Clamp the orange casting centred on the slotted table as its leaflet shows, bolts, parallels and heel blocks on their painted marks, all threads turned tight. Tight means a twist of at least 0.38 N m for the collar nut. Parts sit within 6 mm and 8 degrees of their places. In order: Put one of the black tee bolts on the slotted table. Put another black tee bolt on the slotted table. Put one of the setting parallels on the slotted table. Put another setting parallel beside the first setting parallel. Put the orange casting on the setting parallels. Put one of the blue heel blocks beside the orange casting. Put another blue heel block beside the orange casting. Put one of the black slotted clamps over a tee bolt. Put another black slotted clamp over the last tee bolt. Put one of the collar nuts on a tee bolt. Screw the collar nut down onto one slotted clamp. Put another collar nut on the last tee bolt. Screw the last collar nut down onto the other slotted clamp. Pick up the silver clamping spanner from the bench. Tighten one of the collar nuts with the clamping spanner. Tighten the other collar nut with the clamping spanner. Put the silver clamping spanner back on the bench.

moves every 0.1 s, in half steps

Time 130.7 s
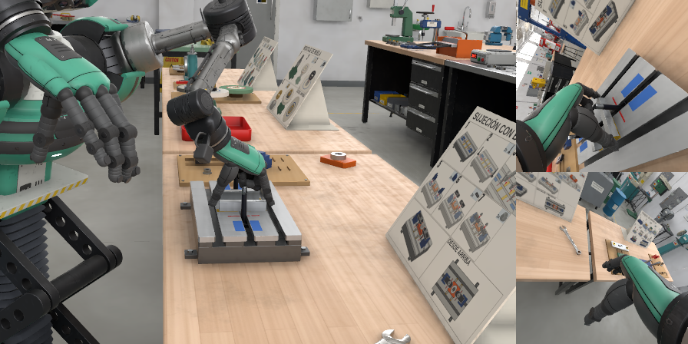C516 R454545413500600500593500464096t515488623i521606624m504606625r487607622l472604602e356535422 L496595532494593537401499487067t514509624i515397625m507456568r490458558l478459553e486515589

Li501497499m500500506r500501506l500501504
Li500497499m500500505r500501503
Lt500501500i500496499r500500502l500500502
Li500497499r500500502
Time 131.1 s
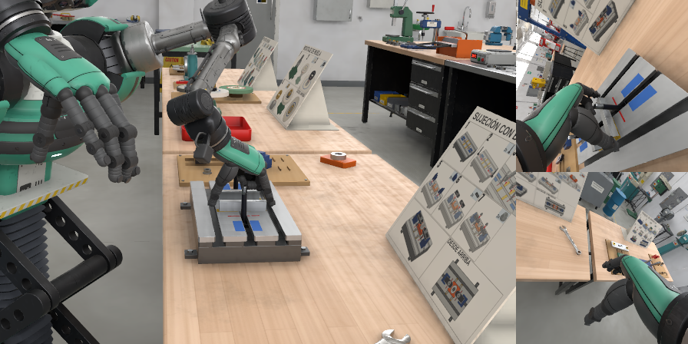C516 R454545413500600500593500464096t515488623i521606624m504606625r487607622l472604602e356535422 L496595532494593537401499487069t515510623i515395624m507457573r490459563l478460557e486515589

Li500499500
Li500502500r500500502l501500501
Ll501500501
hold
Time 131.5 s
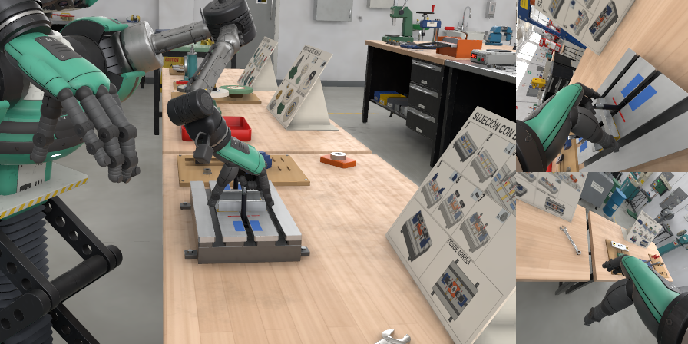C516 R454545413500600500593500464096t515488623i521606624m504606625r487607622l472604602e356535422 L496595532494593537401499487068t515510624i515399625m507457574r490459565l479460558e486515589

Li500497499
Ll500501501
Li500495498
L498494500i500497499
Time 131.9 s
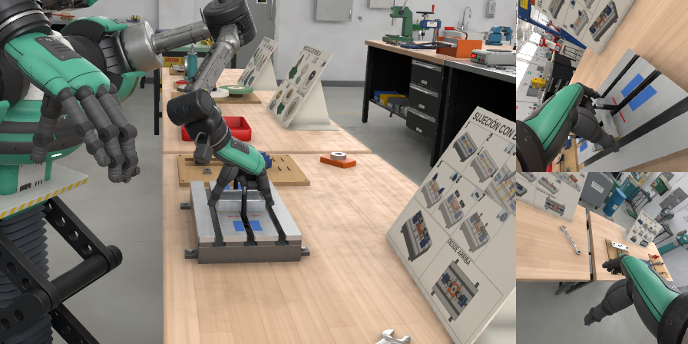C516 R454545413500600500593500464096t515488623i521606624m504606625r487607622l472604602e356535422 L496595532494593537401499487068t515510624i515398625m507457574r490459566l478461559e486515589

L498484500
L498464500
L500444500
L500430498
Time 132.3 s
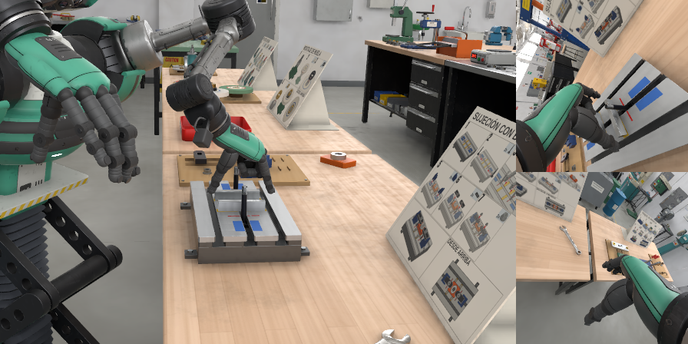C516 R454545413500600500593500464096t515488623i521606624m504606625r487607622l472604602e356535422 L495587532494593537401499487068t515510624i515397625m507457574r490459566l478461560e485512590

L500428498e485464512
L500442498e485466508
L500460500e486472502
L500480500e492484501
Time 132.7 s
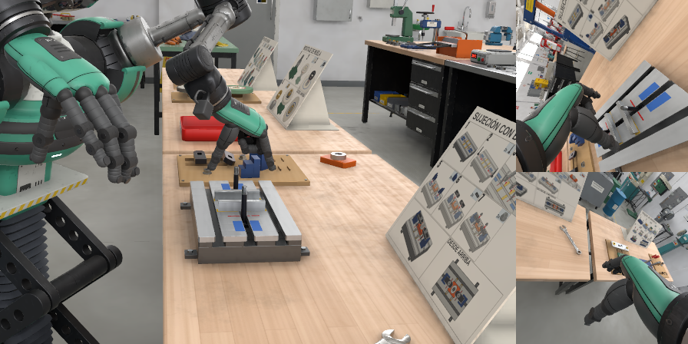C516 R454545413500600500593500464096t515488623i521606624m504606625r487607622l472604602e356535422 L495578531494593537401499487068t515510624i515397625m507457574r490459566l478461560e482506592

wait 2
L498500500
hold
Lm500500501
Li502498500m499500509
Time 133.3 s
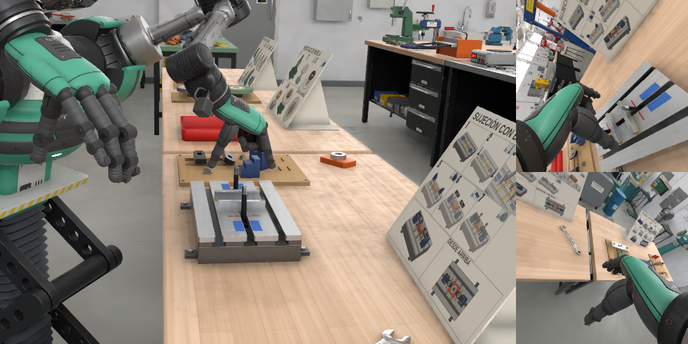C516 R454545413500600500593500464096t515488623i521606624m504606625r487607622l472604602e356535422 L495576531494593537401499487068t515510624i515397625m507457574r490459566l478461560e482505592

Lt500501500i505498500m498492528
Lt500502500i507498500m498466546
Li506498500m500443541
Li504499500m501452524
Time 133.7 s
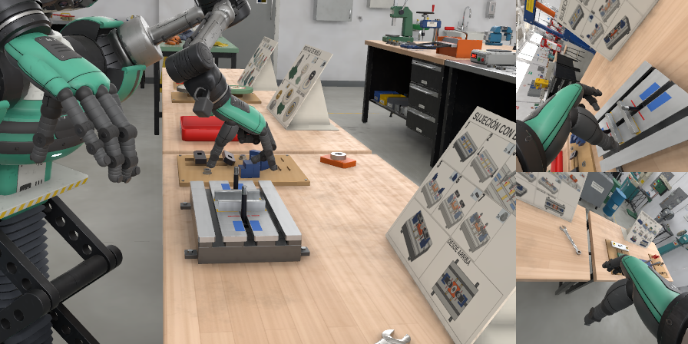C516 R454545413500600500593500464096t515488623i521606624m504606625r487607622l472604602e356535422 L495576531494593537401499487091t515511623i523395624m505417624r490459566l478461560e482505592

Lm502469505
Lm501485500
hold
hold
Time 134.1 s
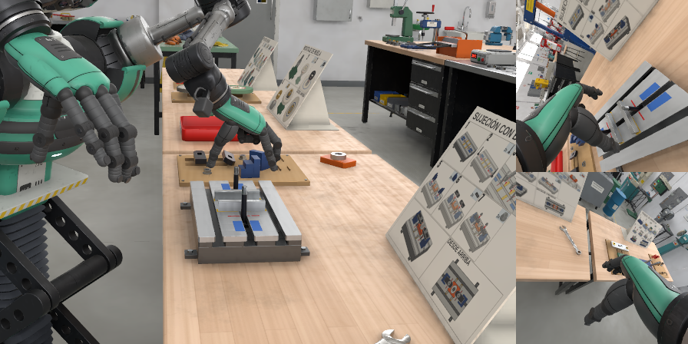C516 R454545413500600500593500464096t515488623i521606624m504606625r487607622l472604602e356535422 L495576531494593537401499487096t515512623i524394624m506394626r490459566l478461560e482505592

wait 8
L500500502t500498501i500501500m500501500
L505500511t500488502i500506501m500506500
L511498525498498498500t500484502i500511501m500512500
L522498548496494499500i500514501m500511500
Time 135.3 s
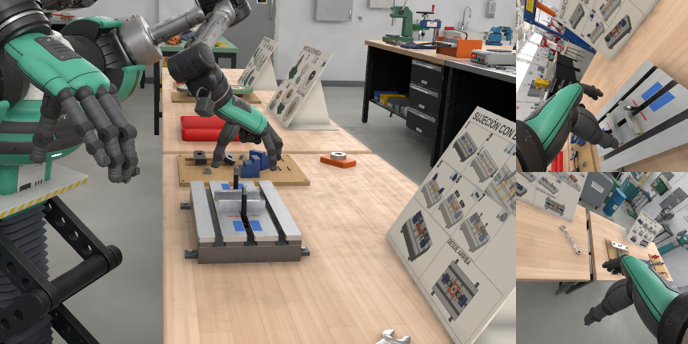C516 R454545413500600500593500464096t515488623i521606624m504606625r487607622l472604602e356535422 L496576533494593537401499486087t515502625i524401625m506399626r490459566l478461560e482505595

L533498570496492497500t500497500i500510500m500511500
L542498592496490497500t500498500i500504500m500504500e489502592
L547496603494488497500i500502500m500505500
L550496609494486497500t500496500m500501500
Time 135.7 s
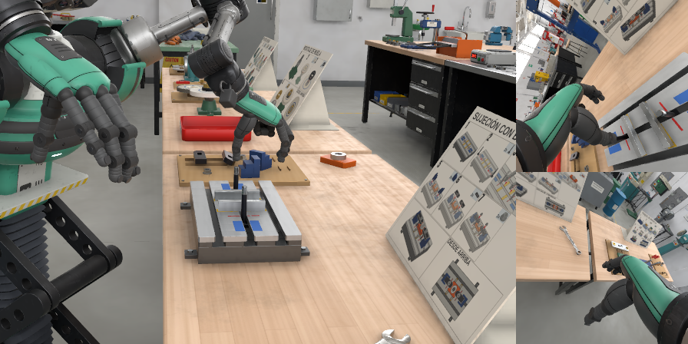C516 R454545413500600500593500464096t515488623i521606624m504606625r487607622l472604602e356535422 L503576547494594533402501481073t515497625i524410626m506408626r490459566l478461560e480506612

L550496611493486495500t500501500i500501500m500502500
L550498611493486495500t500499500i500501500m500502500e462528603
L550496609493486495500t500492500i500504500m500505499r500500498l501499498e457532596
L550496609494488497500t500500499i500501500m500501500r500501500l501500500e454540588
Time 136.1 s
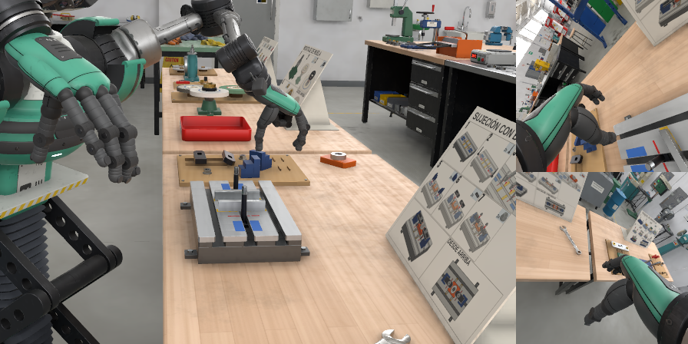C516 R454545413500600500593500464096t515488623i521606624m504606625r487607622l472604602e356535422 L513576569494596527404502471070t515496625i524411626m506411626r490459566l478461560e473512634

L550496609496488497500t500494500i500504500m500503500r500500499l500500499
L550498611495486495500t500505500i500497500m500497501r500500502l500500501
L550498611493486495500t500503500m500498500r500500501
L550498611493486495500i500497500
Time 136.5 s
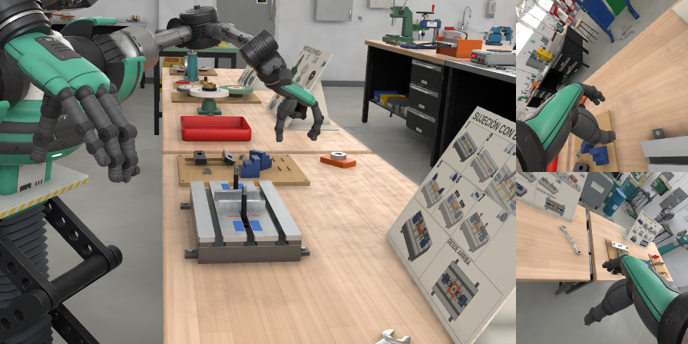C516 R454545413500600500593500464096t515488623i521606624m504606625r487607622l472604602e356535422 L524575590494597522407503463065t515493625i524413626m506412626r490460565l479461559e464523649

L550496611495486495500
L550496609495486495500
L548498609493488495500
L548498611493488495500
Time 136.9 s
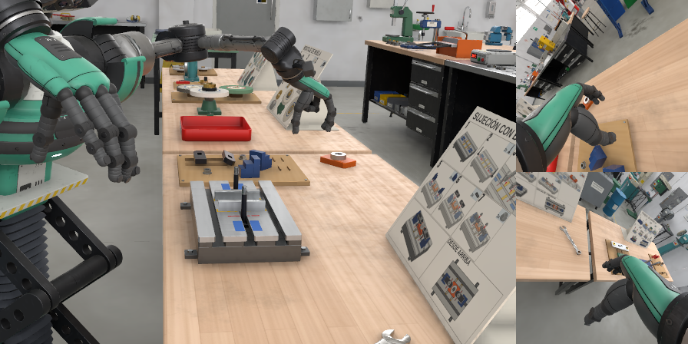C516 R454545413500600500593500464096t515488623i521606624m504606625r487607622l472604602e356535422 L534574612495598517411503454070t515496625i524411626m506411625r490460566l479461559e456533657

L550498611495486495500
L550496609495486495500
L549496607493486495500
L550496609493488495500
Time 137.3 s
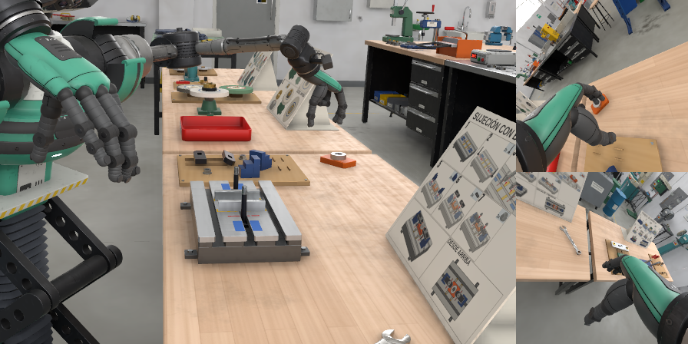C516 R454545413500600500593500464096t515488623i521606624m504606625r487607622l472604602e356535422 L546574636496599511417503445070t515496625i524411626m506411625r490460566l479461559e452536660

L550496609493488495500
L550496609493486495500
L549498607493486495500
L547512601495488495500
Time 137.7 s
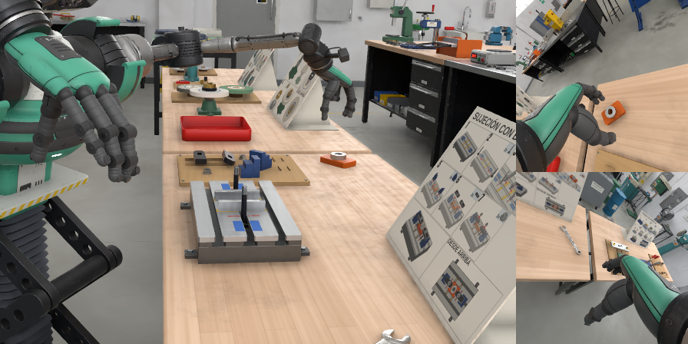C516 R454545413500600500593500464096t515488623i521606624m504606625r487607622l472604602e356535422 L556574658497600505422501438070t515496625i524411626m506411625r490460566l479461559e454535659

L543530589497490494500
L530556563498492496500
L519572536500494496500
L508574513
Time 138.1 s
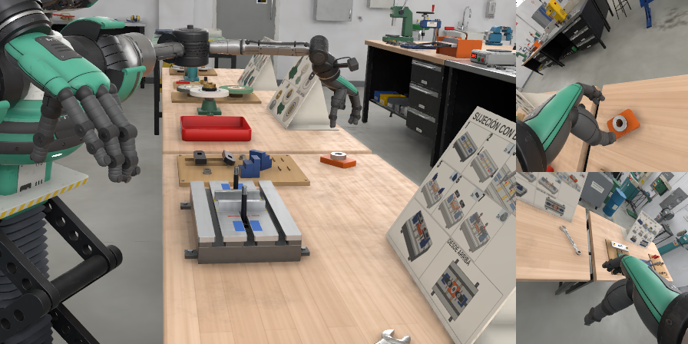C516 R454545413500600500593500464096t515488623i521606624m504606625r487607622l472604602e356535422 L562581671499600502425500434070t515496625i524411626m506411625r490460566l479461559e458534656

L502562502
L500542498
L500524498
L500510500
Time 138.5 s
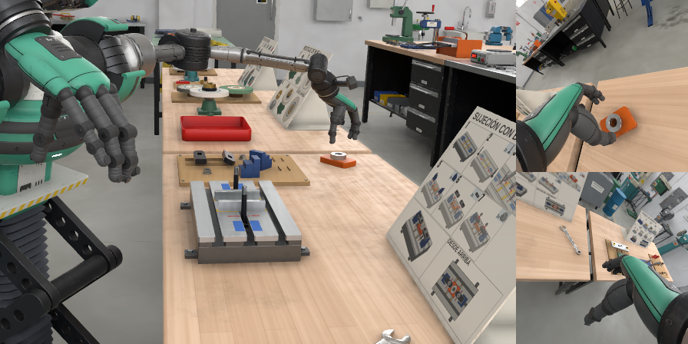C516 R454545413500600500593500464096t515488623i521606624m504606625r487607622l472604602e356535422 L563593672500600503426502433070t515496625i524411626m506411625r490460566l479461559e458536656

L502504500
hold
hold
hold
L496506500498500500500
